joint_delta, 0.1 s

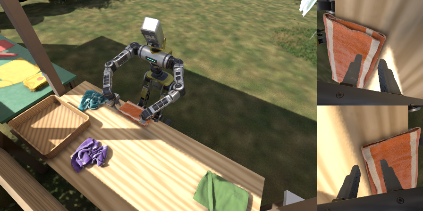R joints 77 13 -79 56 89 -94 -47, 521 -63 885, -21 13 -97, -98 0 22, 38. L joints 91 34 -109 60 124 -80 -68, 520 204 891, -23 -33 -92, 97 0 -25, 30. Torso joints 404. Base. Camera 1120 651 1936, -58 -31 -75, -53 85 6

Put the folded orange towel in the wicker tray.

R501550500625460545564503 L535536500575467528535503 B500500500
